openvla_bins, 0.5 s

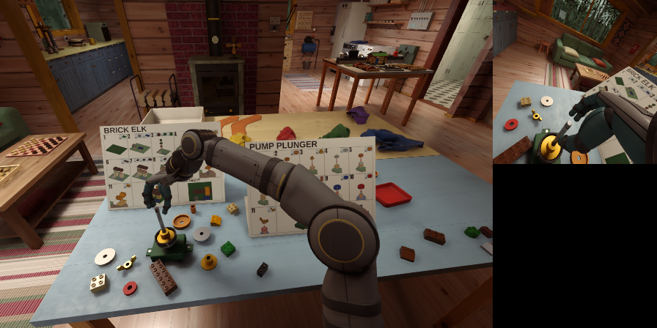R -225 109 545, -15 94 31, -88 -27 40, 34, tips 13 16 104, 20 63 105, 5 63 105. Base. Head -5 34. Camera 1356, 0 -83 -56

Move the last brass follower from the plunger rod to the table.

128 166 153 128 125 125 110 128 128 128 128 128 128 128 128 128 128 128 128 128 128
